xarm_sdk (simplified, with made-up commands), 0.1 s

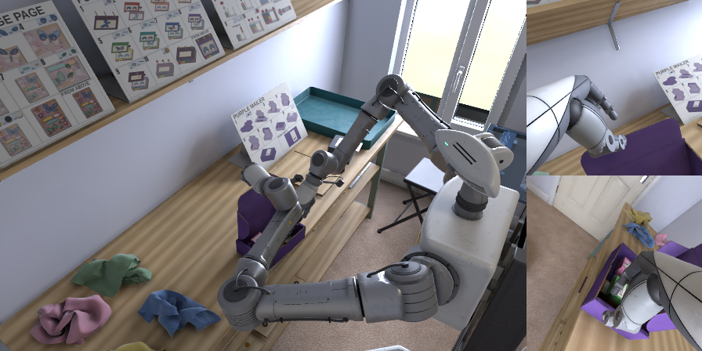R 564 -117 93, 10 -1 -99, 12 99 0, 17, tips 15 28 134, 17 74 136, 7 47 80, -11 43 71. L 691 -7 288, 42 -40 -81, -86 10 -50, 16, tips 15 -28 134, 17 -73 135, 6 -47 80, -11 -44 71. Base. Camera 36 859 1172, 46 -64 -62, -82 -58 -1
right.set_servo_cartesian([563.6, -116.8, 92.6, 179.7, 5.7, 173.0])
right.set_gripper_position(136)
right.move_thumb(14.8, 27.7, 133.9)
right.move_index(16.6, 74.0, 135.6)
right.move_middle(6.7, 46.9, 79.6)
right.move_ring(-10.6, 43.4, 71.3)
left.set_servo_cartesian([691.3, -7.2, 288.0, -148.6, -17.5, -107.1])
left.set_gripper_position(132)
left.move_thumb(14.8, -27.8, 134.0)
left.move_index(16.7, -73.4, 135.3)
left.move_middle(6.5, -46.7, 80.1)
left.move_ring(-11.1, -43.8, 71.0)
base.move(0.0, 0.0, 0.0)

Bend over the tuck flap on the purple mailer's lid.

right.set_servo_cartesian([564.0, -116.8, 89.2, 179.9, 5.9, 173.0])
right.set_gripper_position(134)
right.move_thumb(15.1, 28.0, 134.1)
right.move_index(16.5, 73.6, 135.5)
right.move_middle(6.6, 47.1, 79.9)
right.move_ring(-10.7, 43.4, 70.9)
left.set_servo_cartesian([691.6, -7.5, 284.3, -148.7, -17.5, -107.1])
left.move_thumb(15.1, -28.4, 133.4)
left.move_index(16.5, -72.9, 134.8)
left.move_middle(6.3, -46.8, 79.5)
left.move_ring(-11.1, -43.9, 70.3)
base.move(-0.1, 0.0, 0.0)
